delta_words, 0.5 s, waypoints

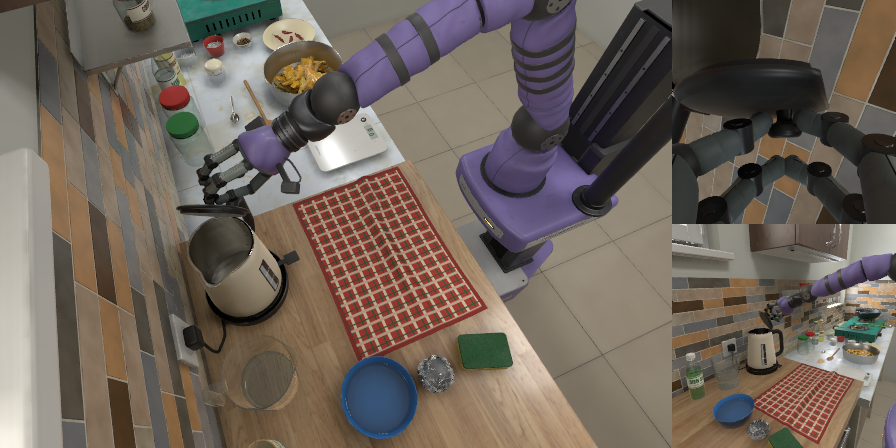R -229 529 370, -84 43 -34, -29 -87 -40, 13, tips 17 -15 146, 18 14 147, -18 6 145, -18 -5 145. Camera 825, -4 87 49, 100 4 0

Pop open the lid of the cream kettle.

R right 1 down 3 away 21 tipnear 16 cw 2 tipleft 1 close 12t501510496i497483492m500487494r500513494
